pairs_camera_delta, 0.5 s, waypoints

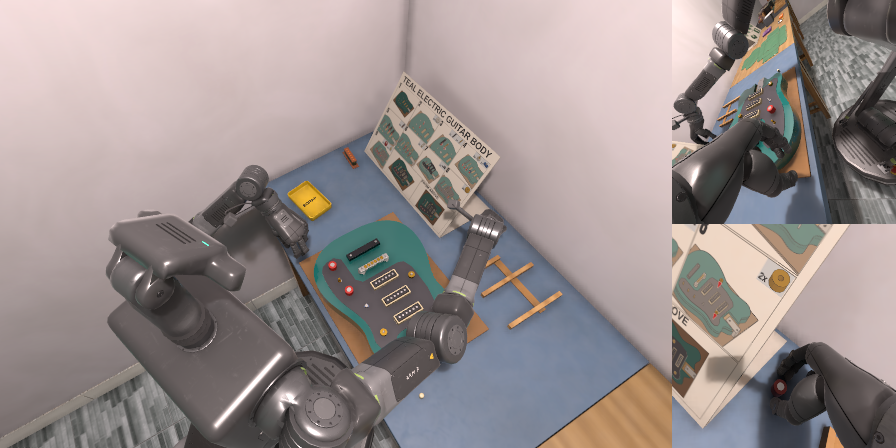R 410 23 1199, -6 41 91, 71 -62 33, 34, tips 15 23 124, 24 71 126, 6 71 125, -10 40 66, -21 39 60. L -119 67 1116, 9 54 84, -76 -51 41, 25, tips 15 -27 125, 23 -67 126, 7 -67 125, -10 -40 66, -21 -39 59. Base. Camera 1890, -9 -54 -84

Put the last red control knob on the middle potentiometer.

R: position x=+0 y=+1 z=+1 grip=-11 thumb thumb_x=+0 thumb_y=+5 thumb_z=+0 index index_x=+0 index_y=-7 index_z=+0 middle middle_x=+0 middle_y=-5 middle_z=+0 ring ring_x=+0 ring_y=+0 ring_z=+0 little little_x=+0 little_y=+0 little_z=-1 | L: rotation rx=+0.1 ry=+0.0 rz=+0.0 grip=+1 thumb thumb_x=+0 thumb_y=+0 thumb_z=+0 index index_x=+0 index_y=+0 index_z=+0 middle middle_x=+0 middle_y=-1 middle_z=+0 ring ring_x=+0 ring_y=+0 ring_z=+0 little little_x=+0 little_y=+0 little_z=+0
